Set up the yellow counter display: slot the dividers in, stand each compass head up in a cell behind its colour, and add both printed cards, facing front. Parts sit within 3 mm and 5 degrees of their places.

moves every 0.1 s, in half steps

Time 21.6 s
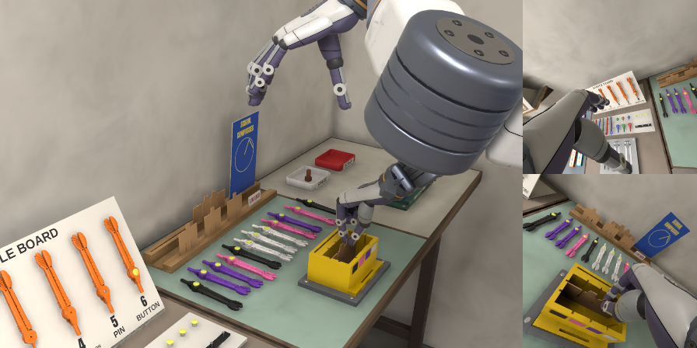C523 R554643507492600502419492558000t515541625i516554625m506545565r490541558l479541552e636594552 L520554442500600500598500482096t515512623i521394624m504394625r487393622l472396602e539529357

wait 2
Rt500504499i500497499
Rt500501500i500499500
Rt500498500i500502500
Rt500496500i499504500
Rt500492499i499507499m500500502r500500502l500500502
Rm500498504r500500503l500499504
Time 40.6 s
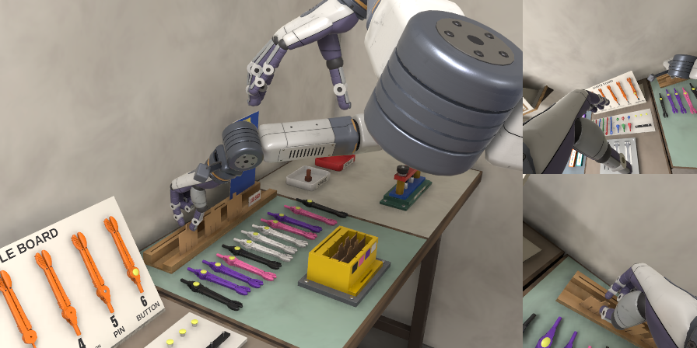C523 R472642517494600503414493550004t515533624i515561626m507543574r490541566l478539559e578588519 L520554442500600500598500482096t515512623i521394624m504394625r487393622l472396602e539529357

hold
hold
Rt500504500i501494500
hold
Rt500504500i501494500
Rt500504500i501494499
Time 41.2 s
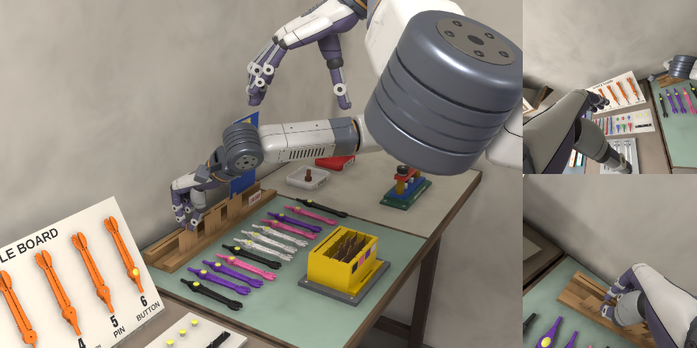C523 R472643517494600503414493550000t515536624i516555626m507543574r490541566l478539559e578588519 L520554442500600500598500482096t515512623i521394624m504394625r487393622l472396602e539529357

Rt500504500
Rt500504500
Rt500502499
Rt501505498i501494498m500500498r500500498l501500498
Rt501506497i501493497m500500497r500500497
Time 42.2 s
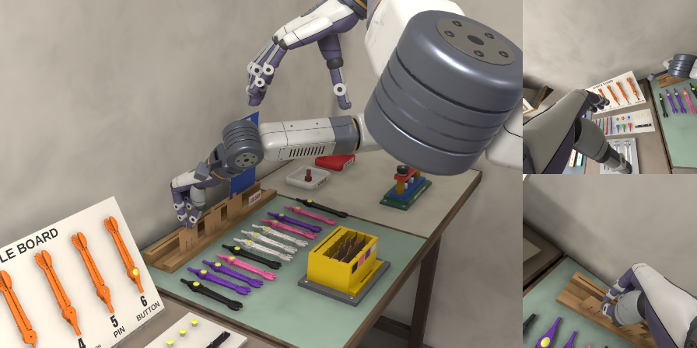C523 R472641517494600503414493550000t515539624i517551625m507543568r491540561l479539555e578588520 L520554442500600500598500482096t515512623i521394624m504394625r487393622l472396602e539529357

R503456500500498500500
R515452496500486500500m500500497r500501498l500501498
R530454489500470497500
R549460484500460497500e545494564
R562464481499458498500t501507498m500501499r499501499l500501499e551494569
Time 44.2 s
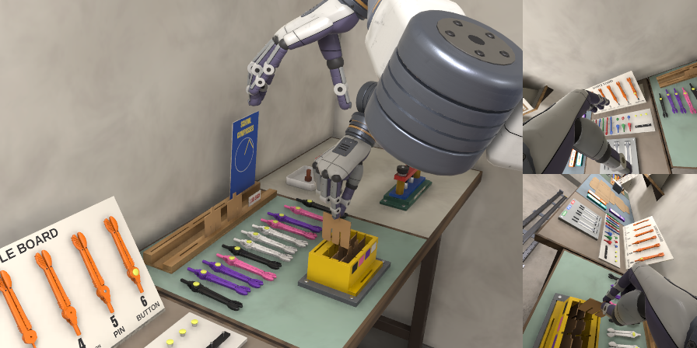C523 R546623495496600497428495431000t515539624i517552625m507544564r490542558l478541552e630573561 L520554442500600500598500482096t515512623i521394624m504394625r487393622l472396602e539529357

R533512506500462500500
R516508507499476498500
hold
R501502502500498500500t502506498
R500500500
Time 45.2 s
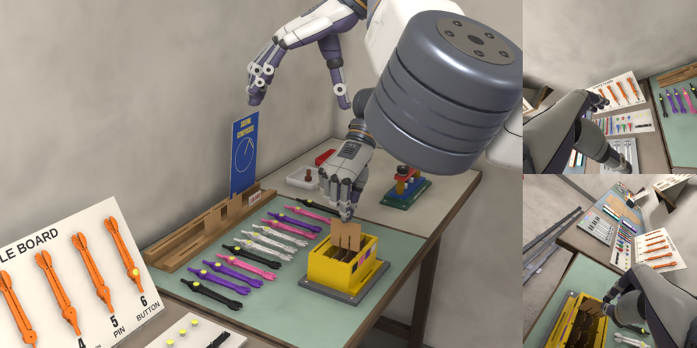C523 R549625496499599489436492424000t515539624i517552625m507544564r490542558l478541552e632572562 L520554442500600500598500482096t515512623i521394624m504394625r487393622l472396602e539529357

R497510505484508493500
R495510504489504493500
R495510504494500492500
R495508504
R496506501497500497500
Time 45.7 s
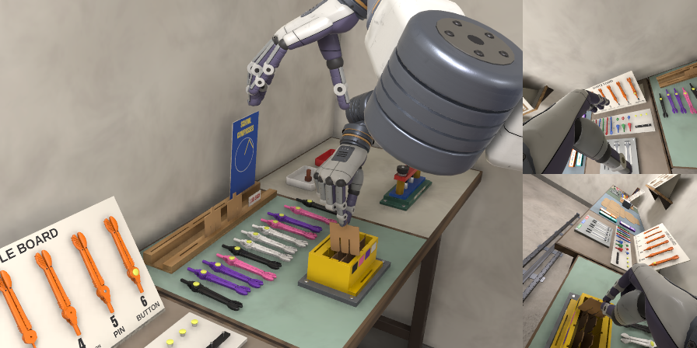C523 R548627497504598482434489426000t515539624i517552625m507544564r490542558l478541552e632573562 L520554442500600500598500482096t515512623i521394624m504394625r487393622l472396602e539529357

R498502501
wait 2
R500500500
hold
R497500500
R494500502501498502500
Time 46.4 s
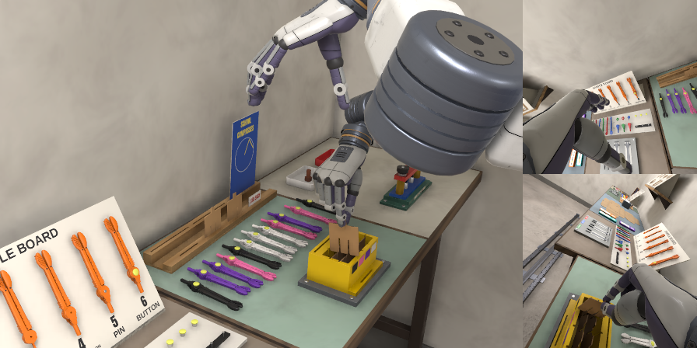C523 R548627497505598482434489426000t515539624i517552625m507544564r490542558l478541552e632574562 L520554442500600500598500482096t515512623i521394624m504394625r487393622l472396602e539529357

R493500501
R493500501
R496500501
R497500503
hold
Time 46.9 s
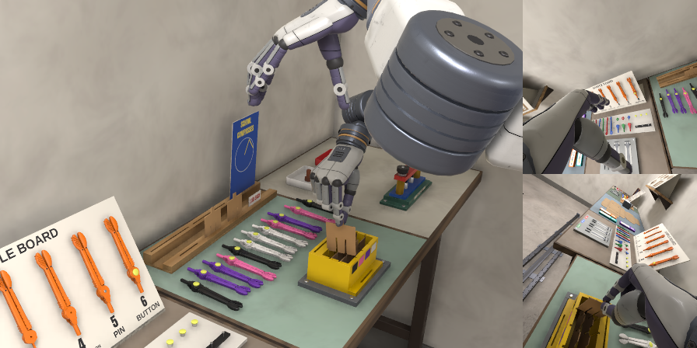C523 R546627497504598482434489425000t515539624i517552625m507544564r490542558l478541552e631574561 L520554442500600500598500482096t515512623i521394624m504394625r487393622l472396602e539529357

R498500501
hold
hold
hold
R501500502501496502500
R503500500504494505500
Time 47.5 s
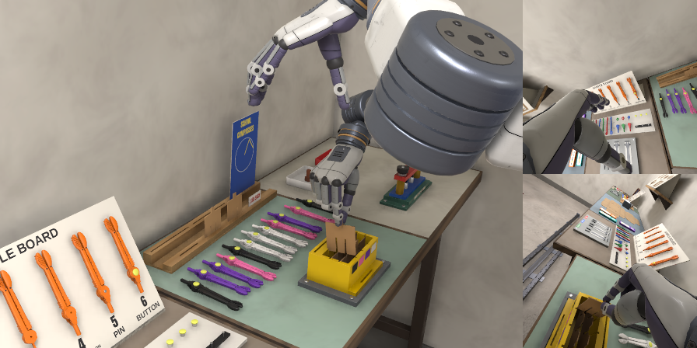C523 R546627497504598482435489425000t515539624i517552625m507544564r490542558l478541552e631574561 L520554442500600500598500482096t515512623i521394624m504394625r487393622l472396602e539529357

R504502499505496506500
R506502495506500508500
R506502495505504509500
R508502494506504511500
R511504494509502514500
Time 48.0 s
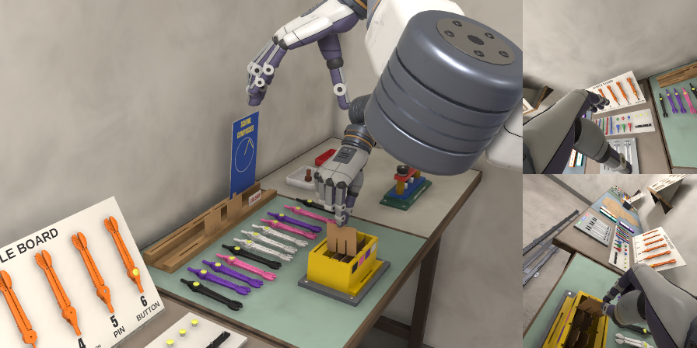C523 R547628497497599487436488424000t515539624i517552625m507544564r490542558l478541552e633573562 L520554442500600500598500482096t515512623i521394624m504394625r487393622l472396602e539529357

R514506491510500515500
R511504494507498512500
hold
hold
hold
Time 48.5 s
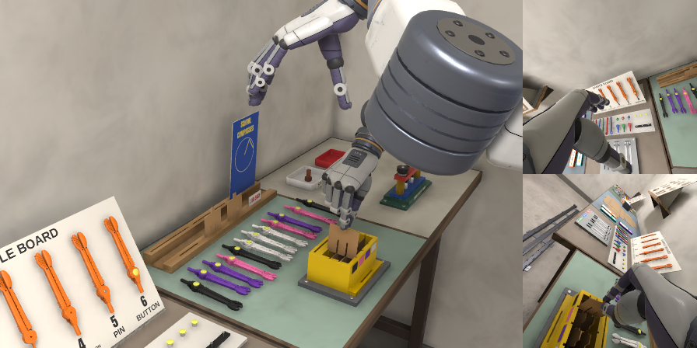C523 R549628496490599492437487423000t515539624i517552625m507544564r490542558l478541552e636572562 L520554442500600500598500482096t515512623i521394624m504394625r487393622l472396602e539529357

R497506500499500498500
R496516501497500497500
R498532501
R500546503
R501554502
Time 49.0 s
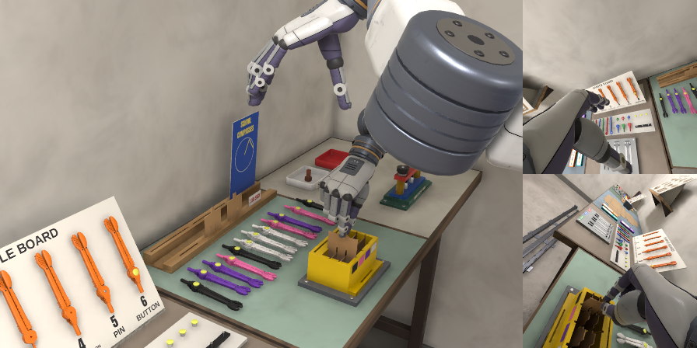C523 R549634496491599491437487423000t515539624i517552625m507544564r490542558l478541552e635574562 L520554442500600500598500482096t515512623i521394624m504394625r487393622l472396602e539529357

R500554500e492516494
R500542500
R498528501
R500514500
hold
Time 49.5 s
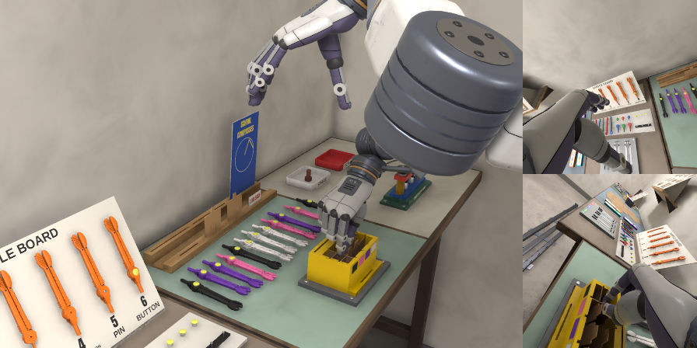C523 R548643496491599491437487424000t516539624i517552625m507544564r490542558l478541552e634577561 L520554442500600500598500482096t515512623i521394624m504394625r487393622l472396602e539529357

hold
Rt501504499i501495498
Rt500501500i500498500
Rt500499500i500501500
Rt500497500i499503500
Rt500495500i499505500
Rt500493500i499509500m500499504r500498503l500499503
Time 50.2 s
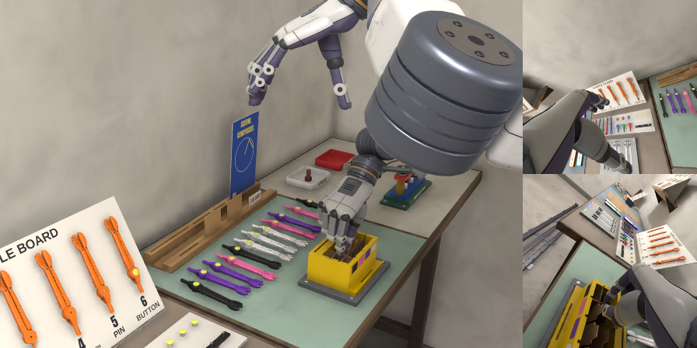C523 R549643496491599491437487424000t515536624i516554625m507544564r490542558l478541552e634577561 L520554442500600500598500482096t515512623i521394624m504394625r487393622l472396602e539529357

Rt500495500i499507500m500500504r501497504
Rm500500503r500499506
R500498500m500500502r500500504l500500502
R500490500m500500502r500501503
R500480500r500500502l500500502
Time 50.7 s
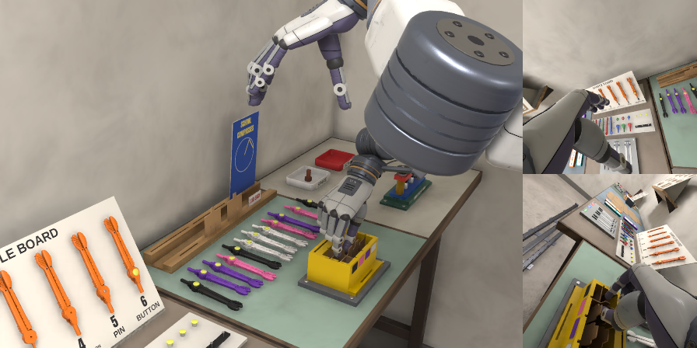C523 R549643496491599491437487424006t515531624i516561625m507544569r490540564l478540556e634577561 L520554442500600500598500482096t515512623i521394624m504394625r487393622l472396602e539529357

R500466500m500500502r500500502
R498456501500502497500t500501500m500500502l501500502
R488454507499514498500t500502500
R476462515499526498500m499500502
R461472522499536498500m499500502l500499501
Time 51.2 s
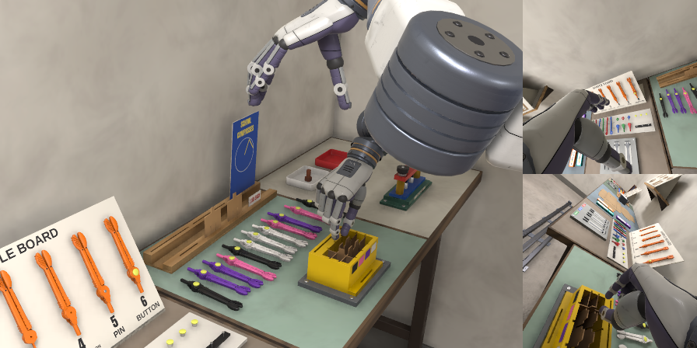C523 R546633497491599491430488429005t515532624i516561625m507544572r490540566l479540558e634574562 L520554442500600500598500482096t515512623i521394624m504394625r487393622l472396602e539529357

R450480530502540499500
R439486536502544499500m500500502
R430490541502544499500
R426496545500544497500l501500501
R418500549500542497500
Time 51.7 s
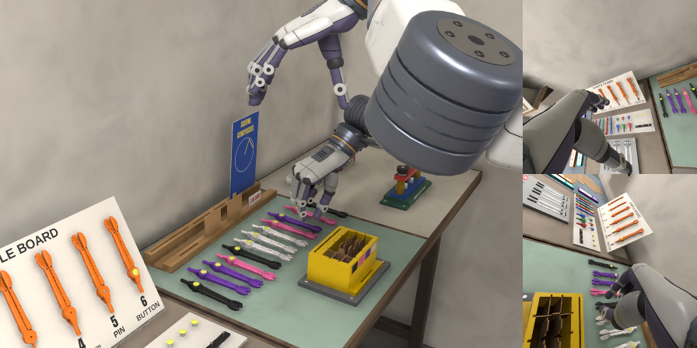C523 R532630506491599495410489458005t515533624i516561625m506544574r490540566l478539559e629577560 L520554442500600500598500482096t515512623i521394624m504394625r487393622l472396602e539529357

R415506551502542499500
R412506554500544500500
R412510554500544500500
R412512554502544499500
R414514552502542499500
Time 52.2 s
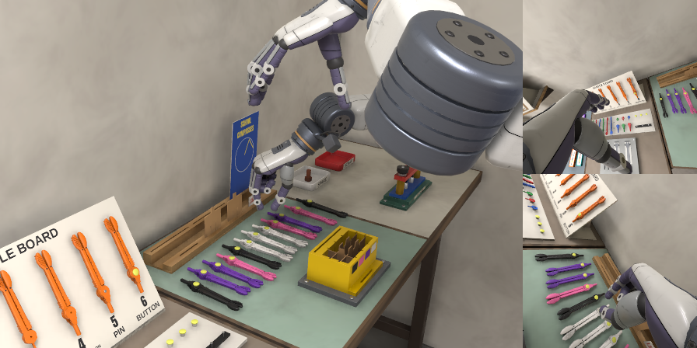C523 R511632520491600498401491493005t515533624i516561625m506544574r490540566l479539560e616585553 L520554442500600500598500482096t515512623i521394624m504394625r487393622l472396602e539529357

R415514551502542499500
R420516547502544499500e433514456
R424514543502544499500
R434514539502542499500
R443514534502542499500
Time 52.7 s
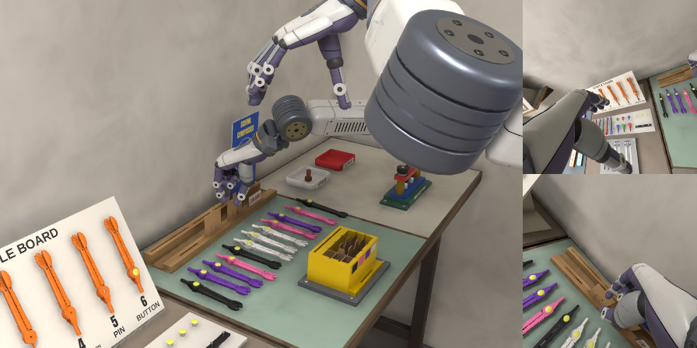C523 R492635532493600501404493529005t515533624i516561625m506544574r490540566l479539560e600588543 L520554442500600500598500482096t515512623i521394624m504394625r487393622l472396602e539529357

R453512528502540499500
R464508522503536500500
R480504511503522500500
hold
hold
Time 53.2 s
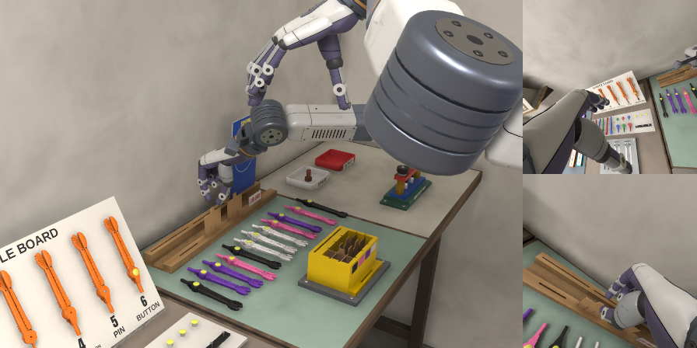C523 R484637536494600503414493550005t515533624i516561625m506544574r490540566l479539560e591589535 L520554442500600500598500482096t515512623i521394624m504394625r487393622l472396602e539529357

R501502502
hold
R498508501
R495518504
R495526504
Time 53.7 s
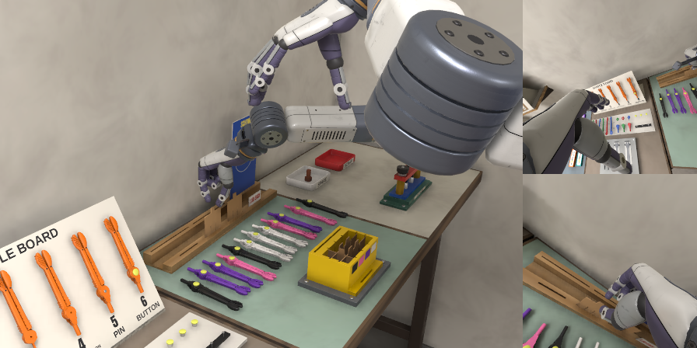C523 R484638536494600504414493550005t515533624i516561625m506544574r490540566l479539560e591589535 L520554442500600500598500482096t515512623i521394624m504394625r487393622l472396602e539529357

R495526504
R497522500
R499516498
hold
R500502500
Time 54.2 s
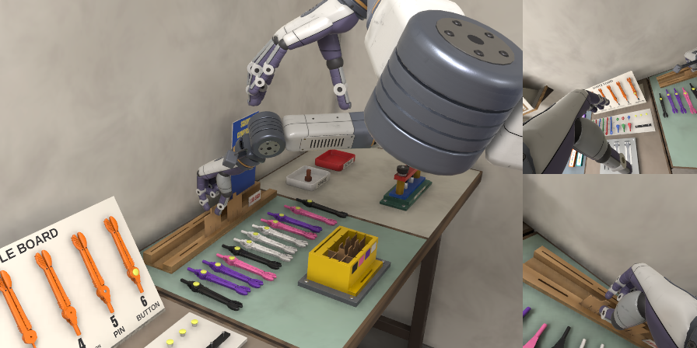C523 R483643537494600504414493550005t515533624i516561625m506544574r490540566l479539560e591591533 L520554442500600500598500482096t515512623i521394624m504394625r487393622l472396602e539529357

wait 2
Rt500504500i501495500
hold
Rt500504500i501495500
Rt500504500i500495500
Ri500495500
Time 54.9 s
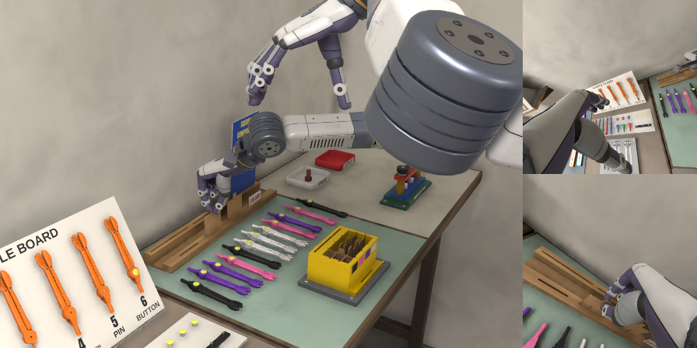C523 R483643537494600504414493550000t515537624i517555626m506544574r490540566l479539560e591591533 L520554442500600500598500482096t515512623i521394624m504394625r487393622l472396602e539529357

Rt499504500i500495499
Rt500504500
Rt500503499i501496499m500500499l500500499
R500496500t501506497i501492497m500500497r500500497l500500497
R500488500
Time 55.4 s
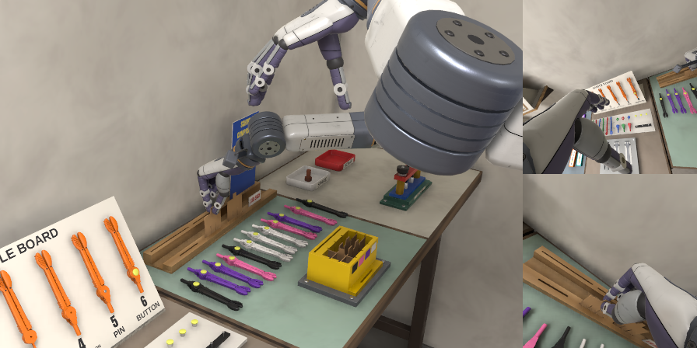C523 R483643537494600504414493550000t515539624i516552626m506544573r490540565l479539559e591591533 L520554442500600500598500482096t515512623i521394624m504394625r487393622l472396602e539529357

R500476500t501507498i502491498m500500497r500500497l501500497
R500462500i501493498m500500497r500500497l501500498
R507454496499492498500m500500497l501500498
R521452488499478498500t501508498m500500497r500500497l500500498
R539454481502466499500e543482550
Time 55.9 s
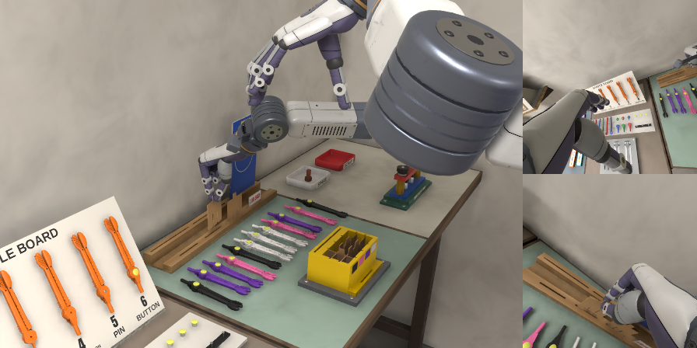C523 R485634536494600503411493545000t515539624i517552626m506544568r490540561l479539555e592588537 L520554442500600500598500482096t515512623i521394624m504394625r487393622l472396602e539529357

R555458473500458500500m500500497r500501498l500501498
R570462466500456500500
R581464460499456498500
R590466455499456498500m500501498r500501499l500501499
R595470451499456498500
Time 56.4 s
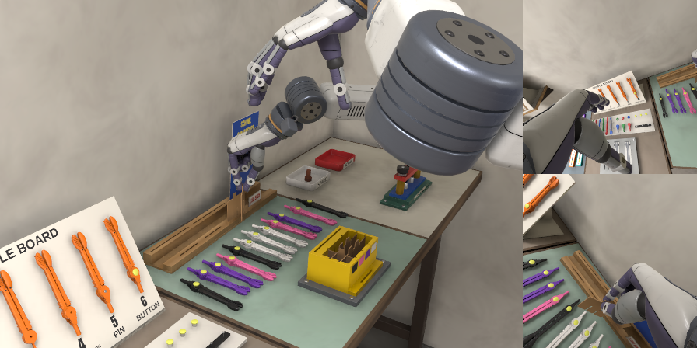C523 R502624527493600502401493511000t515539624i517552626m506544565r490541559l479541553e608584550 L520554442500600500598500482096t515512623i521394624m504394625r487393622l472396602e539529357

R602474448499456498500
R604478447499456498500r499501499
R606480447499456498500
R605484448499456498500e567454535
R599490450499456498500
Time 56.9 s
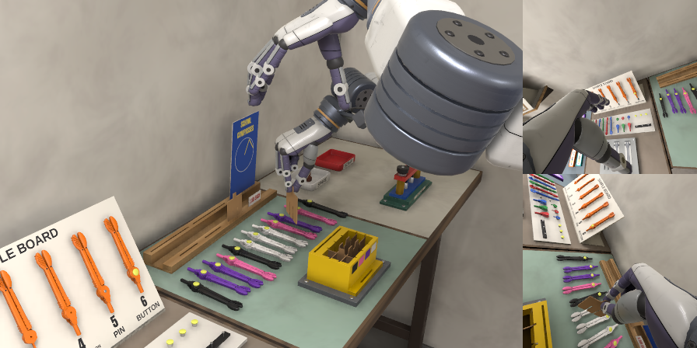C523 R527619514493600499403493475000t515539624i516552626m506545564r490542558l478541552e626576560 L520554442500600500598500482096t515512623i521394624m504394625r487393622l472396602e539529357

R596496453499456498500
R588502456499456498500
R579504461500458497500
R567510468500458497500
R552516475499456498500
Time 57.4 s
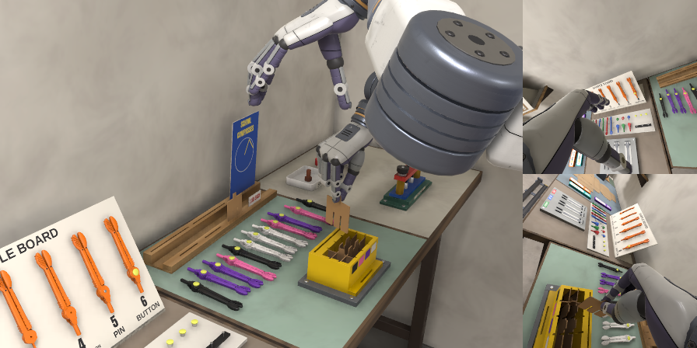C523 R547619504495600498419495442000t515539624i516552626m506545564r490542558l478541552e638568564 L520554442500600500598500482096t515512623i521394624m504394625r487393622l472396602e539529357

R537524485499456498500
R519526492499460498500
R509524498499468498500
hold
hold
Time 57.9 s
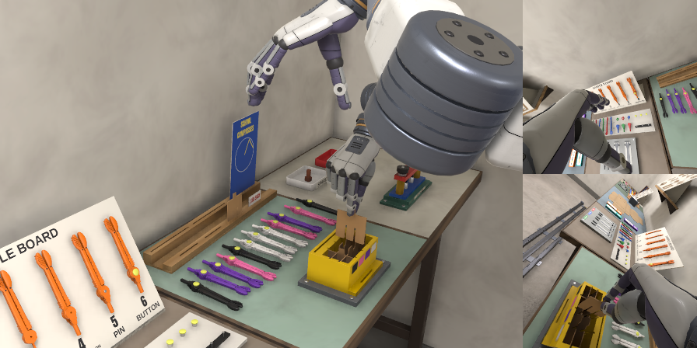C523 R552624502496600496438494421000t515539624i516552626m506545564r490542558l478541552e638568564 L520554442500600500598500482096t515512623i521394624m504394625r487393622l472396602e539529357

R502500499
hold
R500500500
R499504506495500497500
R499510508489498493500
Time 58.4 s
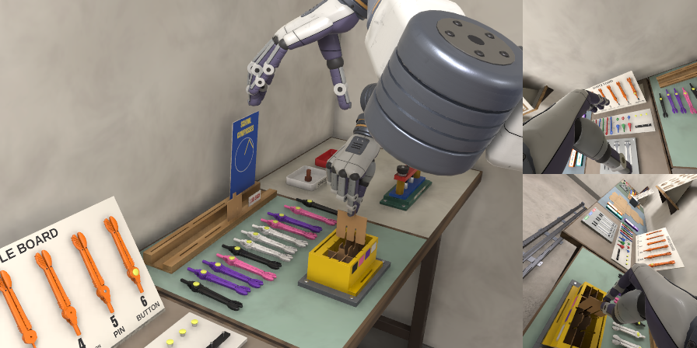C523 R553624502497600495439494421000t515539624i516552626m506545564r490542558l478541552e638569564 L520554442500600500598500482096t515512623i521394624m504394625r487393622l472396602e539529357

R498512510485498491500
R496512508485498491500
R495510507488500492500
R495512504494500492500
R495510504495500494500
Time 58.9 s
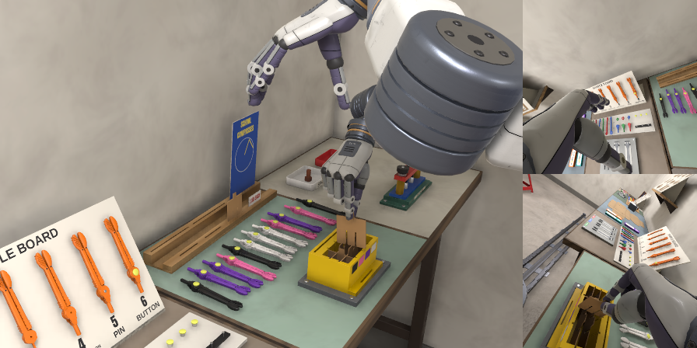C523 R552627503504599485439490422000t515539624i516552626m506545564r490542558l478541552e637571563 L520554442500600500598500482096t515512623i521394624m504394625r487393622l472396602e539529357

R497506503
hold
R500502500
hold
hold
hold
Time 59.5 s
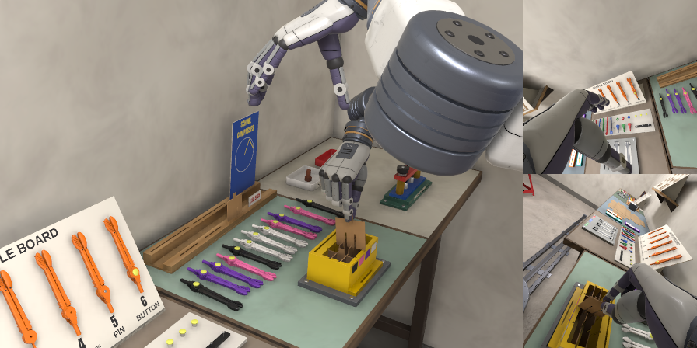C523 R552628503506598483439490422000t515539624i516552626m506545564r490542558l478541552e636572563 L520554442500600500598500482096t515512623i521394624m504394625r487393622l472396602e539529357

R497498500499500496500
R493498501
R490498500499500496500
R491500502499500498500
hold
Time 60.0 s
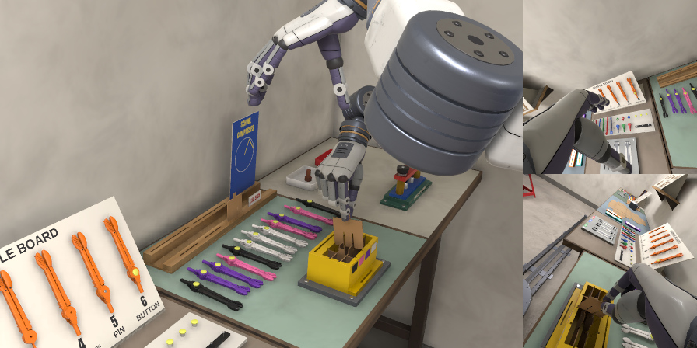C523 R550628504508598482438491422000t515539624i516552626m506545564r490542558l478541552e634573562 L520554442500600500598500482096t515512623i521394624m504394625r487393622l472396602e539529357

R498500504
hold
hold
hold
R502500499501498504500
R503500497504496507500
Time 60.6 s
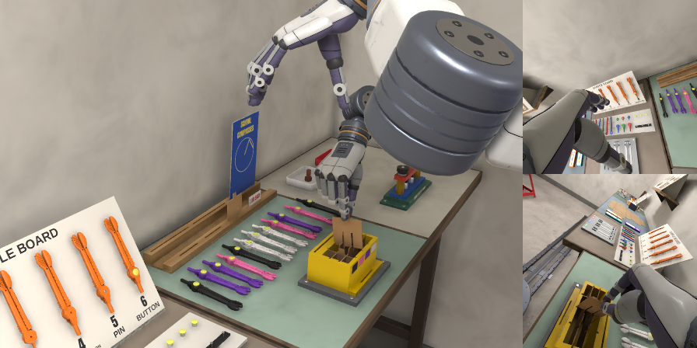C523 R550628504507598483439490421000t515539624i516552626m506545564r490542558l478541552e634573562 L520554442500600500598500482096t515512623i521394624m504394625r487393622l472396602e539529357

R506502498505498509500
R506502498506502511500
R507502496506504511500
R508502494506504511500
R509504492509502514500
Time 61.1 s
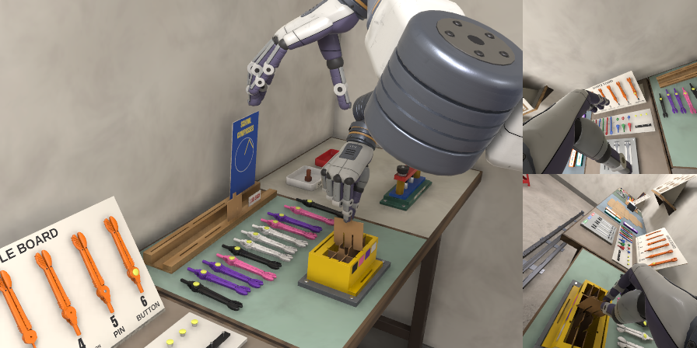C523 R551628503498599488439489422000t515539624i516552626m506545564r490542558l478541552e638571563 L520554442500600500598500482096t515512623i521394624m504394625r487393622l472396602e539529357

R511504491510500515500t502508497i501493498
R509502492507498512500
hold
hold
hold
